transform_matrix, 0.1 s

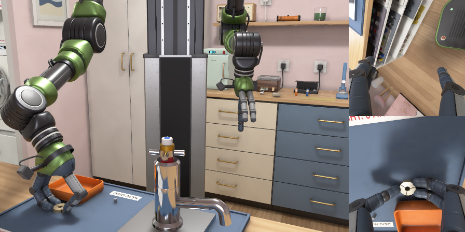R 599 -229 8, 2 4 -100, -39 -92 -4, 22, tips 0 -20 129, 12 19 130, -12 20 130. L 254 220 122, 44 0 -90, -90 0 -44, 126, tips 0 75 145, 12 -74 147, -12 -74 147. Base. Camera 1268 41 375, -97 -3 -22, -3 100 0
right matrix: 0.921 -0.390 0.020 0.599 -0.390 -0.920 0.039 -0.229 0.003 -0.044 -0.999 0.008; gripper: 0.022; thumb: 0.000 -0.020 0.129; index: 0.012 0.019 0.130; middle: -0.012 0.020 0.130
left matrix: 0.000 -0.898 0.439 0.254 -1.000 -0.001 -0.001 0.220 0.002 -0.439 -0.898 0.122; gripper: 0.126; thumb: 0.000 0.075 0.145; index: 0.012 -0.074 0.147; middle: -0.012 -0.074 0.147
base: 0.000 0.000 0.000

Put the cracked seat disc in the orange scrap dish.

right matrix: 0.921 -0.390 0.018 0.599 -0.390 -0.920 0.039 -0.228 0.001 -0.042 -0.999 0.008; gripper: 0.007; thumb: 0.000 -0.016 0.127; index: 0.012 0.018 0.130; middle: -0.012 0.017 0.130
left matrix: 0.000 -0.899 0.439 0.254 -1.000 -0.001 -0.002 0.220 0.003 -0.439 -0.899 0.122
